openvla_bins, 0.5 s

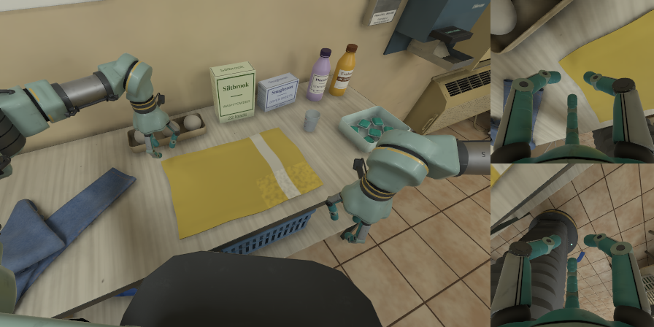R 245 143 533, 0 64 77, 80 46 -38, 42, tips 0 -29 146, 25 15 147, -25 15 147. L -261 -51 693, 0 64 77, 92 -30 26, 42, tips 0 29 147, 25 -14 146, -25 -14 146. Base. Head 5 50. Camera 1451, 0 -64 -77

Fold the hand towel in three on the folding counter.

45 125 137 128 127 127 76 128 128 128 128 128 128 128 128 128 128 133 134 128 128 128 75 128 128 128 128 128 128 128 128 128 128 128 128 128 128
